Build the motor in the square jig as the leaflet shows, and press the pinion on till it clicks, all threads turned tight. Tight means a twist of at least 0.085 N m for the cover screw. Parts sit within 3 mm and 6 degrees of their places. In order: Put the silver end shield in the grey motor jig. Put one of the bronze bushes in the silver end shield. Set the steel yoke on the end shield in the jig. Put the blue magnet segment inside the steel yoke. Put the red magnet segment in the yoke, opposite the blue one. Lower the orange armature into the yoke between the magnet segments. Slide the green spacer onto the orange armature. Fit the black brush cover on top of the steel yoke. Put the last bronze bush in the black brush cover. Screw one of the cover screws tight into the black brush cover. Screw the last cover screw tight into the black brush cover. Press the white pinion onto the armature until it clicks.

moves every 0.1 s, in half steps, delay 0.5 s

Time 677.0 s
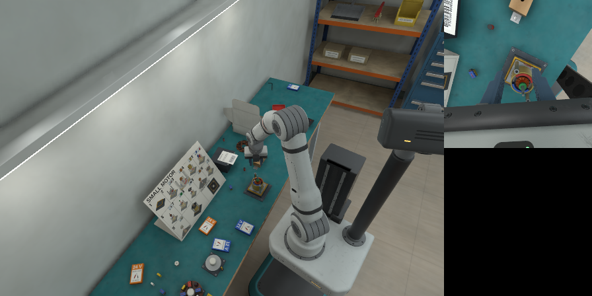C547 R515777475500600509600501495047e539649412

hold
B495500495
B487500486
B479501473
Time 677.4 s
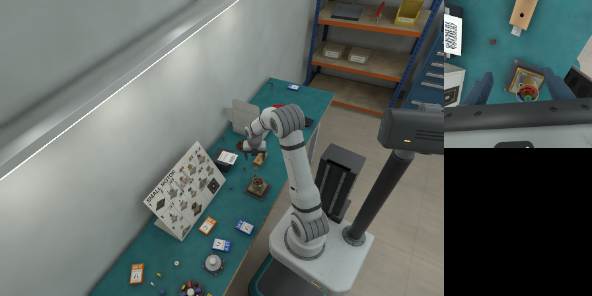C547 R514777482500600507599501489083e538652417

B471501460
R502500502 B464502449
B458503440
B455504435
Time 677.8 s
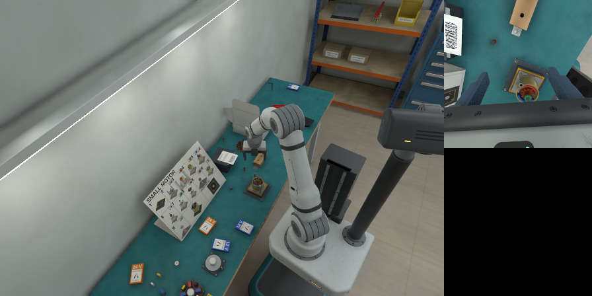C547 R514777482500600507599501489092e539652418

B453505432
B455506434
B458508441
B464509450
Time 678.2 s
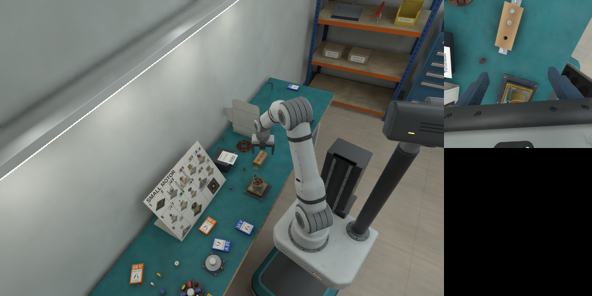C547 R529777493501600507599501483092e549652428

B471511467
B478513485
R496500497 B486515500
hold
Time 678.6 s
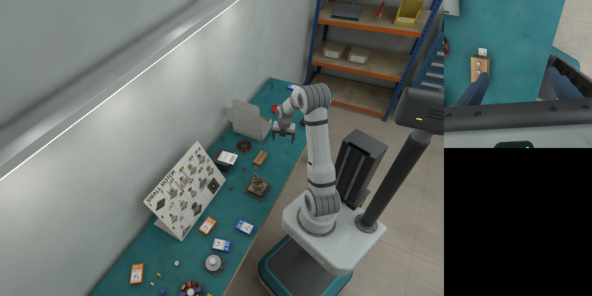C547 R560777513502600507595501468092e569652445

hold
hold
hold
R506504517500502500500 B500500500
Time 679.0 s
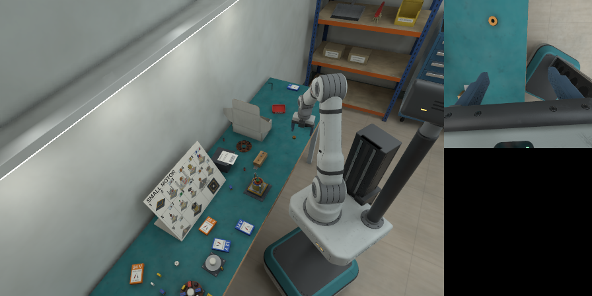C547 R586777525502600507589501455092e585652457

R513506537498504500500
R523512564498508500500
R536518584498510502500
R541520597498512502500
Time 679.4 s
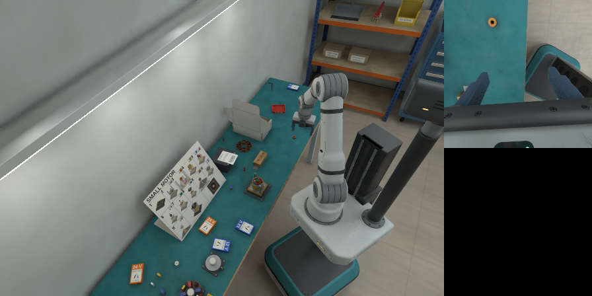C547 R585777525502600507589501455092e585652457

R538520602496512503500
R538522604496512503500
R540524604498510500500
R540526602498510500500
